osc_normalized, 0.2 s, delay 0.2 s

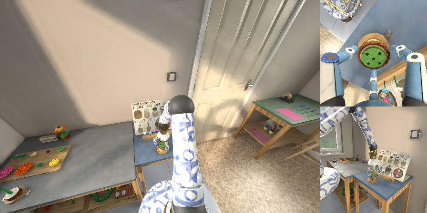R 482 -105 64, 0 0 -100, 100 9 0, 80, tips 0 -49 147, 43 25 146, -40 23 147. Base. Camera 21 117 811, 74 -32 -59, -39 -92 0

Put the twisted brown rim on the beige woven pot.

[0.000, -0.001, 0.008, 0.000, 0.000, 0.000, -0.22, 0.000, -0.076, 0.005, 0.090, 0.047, 0.007, -0.097, 0.053, 0.012, 0.000, 0.000, 0.000]
